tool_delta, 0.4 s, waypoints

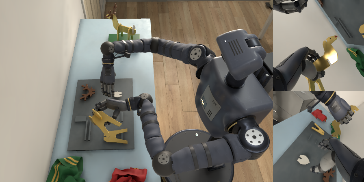R -135 1046 780, 0 100 1, -1 1 -100, 77, tips 15 0 124, 21 93 125, 4 93 125, -12 93 122, -28 94 107. L -167 946 524, -64 8 -76, 76 -4 -65, 44, tips 16 -16 124, 20 -76 126, 5 -75 125, -12 -75 121, -28 -70 109. Base. Camera 1153, 0 81 59, 100 0 0

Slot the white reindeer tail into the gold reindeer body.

R521484549499501496501t500500500i500500500m500500500r500500500l500501500 L500500500500500500485t500473493i500516497m500508498r500503499l500500500
